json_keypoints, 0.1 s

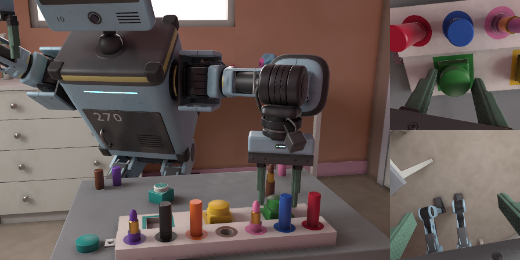R 455 -166 302, 0 0 -100, 0 -100 0, 110. L 556 501 50, 0 0 -100, 7 -100 0, 47. Base. Camera 1221 516 346, -94 -24 -25, -25 97 -1
{"right": {"points": [454.8, -166.3, 422.4, 454.9, -101.4, 302.3, 454.9, -231.4, 302.4]}, "left": {"points": [555.6, 501.7, 169.8, 558.0, 467.9, 49.9, 553.6, 534.8, 49.7]}, "base": [0.0, 0.0, 0.000]}

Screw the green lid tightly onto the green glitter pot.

{"right": {"points": [454.8, -166.3, 422.4, 454.8, -101.4, 302.4, 454.9, -231.4, 302.4]}, "left": {"points": [555.5, 501.6, 169.8, 570.9, 471.4, 49.9, 540.7, 531.3, 49.8]}}
